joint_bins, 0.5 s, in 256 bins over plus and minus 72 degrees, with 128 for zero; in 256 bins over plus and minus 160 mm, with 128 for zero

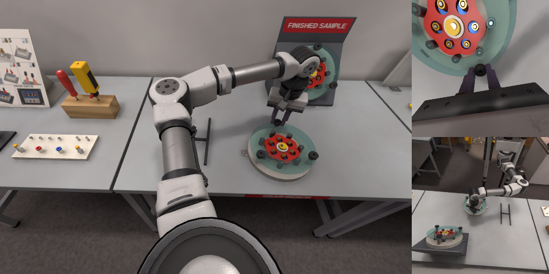R joints -22 93 85 94 87 94 123, 728 -232 71, 0 0 -100, 27 96 0, 25. Torso joints 622. Base. Head 3 50. Camera 247 4 549, 64 3 -77, 5 -100 0

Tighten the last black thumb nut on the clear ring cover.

128 129 128 128 127 128 128 93 128 128 128 128 128 128
